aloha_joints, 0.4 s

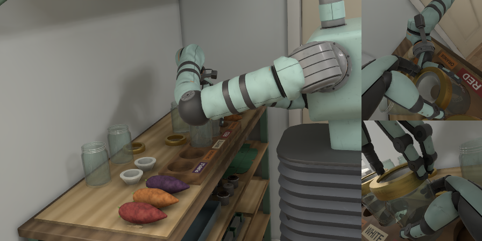R joints 14 38 -17 113 93 -51 47, 437 -101 73, -15 90 -40, 99 17 -1, 70, tips 13 -1 105, 17 82 105, 3 82 105. L joints 74 21 -50 91 105 -88 9, 439 -96 145, 1 1 -100, 2 100 1, 71, tips 13 2 105, 18 -82 106, 3 -82 106. Torso joints 257. Base. Camera -17 1247 539, 37 -88 -30, -93 -36 -9
[1.288, 0.373, -0.868, 1.588, 1.826, -1.542, 0.157, 0.89, 0.013, 0.002, 0.105, 0.018, -0.082, 0.106, 0.003, -0.082, 0.106, 0.248, 0.661, -0.300, 1.974, 1.623, -0.883, 0.828, 0.87, 0.013, -0.001, 0.105, 0.017, 0.082, 0.105, 0.003, 0.082, 0.105, 0.257, 0.000, 0.000, 0.000]

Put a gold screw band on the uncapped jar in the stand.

[1.451, 0.165, -0.861, 1.048, 2.464, -2.085, -0.644, 0.70, 0.013, -0.012, 0.106, 0.017, -0.067, 0.107, 0.003, -0.079, 0.107, 0.248, 0.659, -0.302, 1.972, 1.623, -0.883, 0.826, 0.69, 0.014, 0.021, 0.104, 0.017, 0.068, 0.106, 0.004, 0.075, 0.105, 0.257, 0.000, 0.000, 0.000]
